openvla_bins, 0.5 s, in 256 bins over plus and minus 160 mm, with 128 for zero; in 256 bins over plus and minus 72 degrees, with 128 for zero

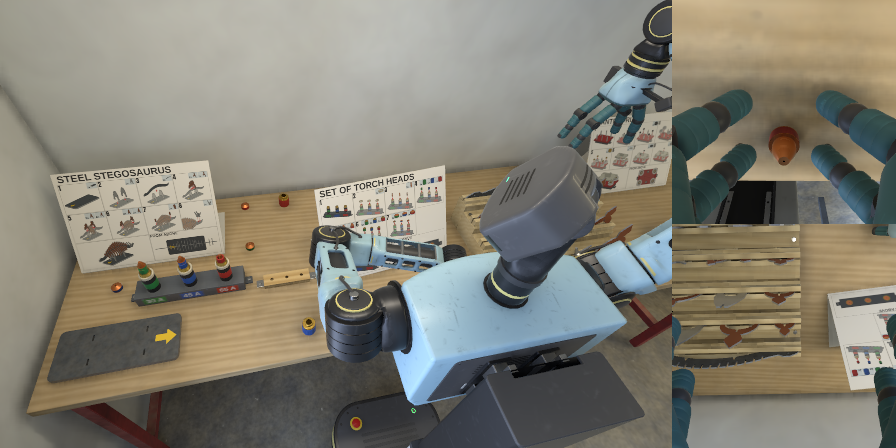R 550 -188 739, -5 68 73, -98 12 -17, 112, tips 19 -66 131, 19 66 131, -19 66 131, -19 -66 131. L 276 243 1015, -5 68 73, 98 -12 18, 35, tips 19 25 131, 19 -25 131, -19 -25 131, -19 25 131. Base. Camera 922, 5 -68 -74

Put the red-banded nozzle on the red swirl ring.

128 128 128 128 128 128 255 128 128 128 128 128 128 128 128 128 128 128 128 128 129 129 128 128 128 29 128 119 128 128 138 128 128 137 128 128 118 128 128 128 128
